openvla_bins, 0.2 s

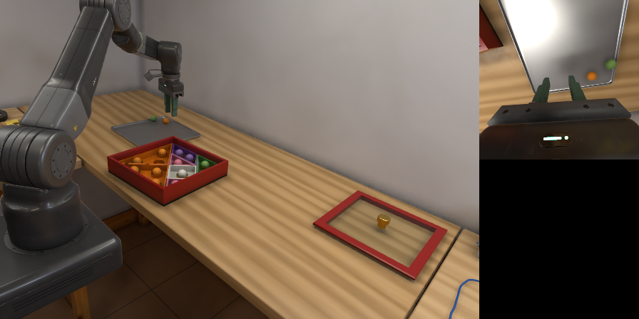R -267 -188 1344, -9 88 47, -65 -41 64, 38. Base. Camera 538, 9 -89 -44

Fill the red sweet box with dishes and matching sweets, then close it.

111 114 164 130 118 122 87 128 128 128
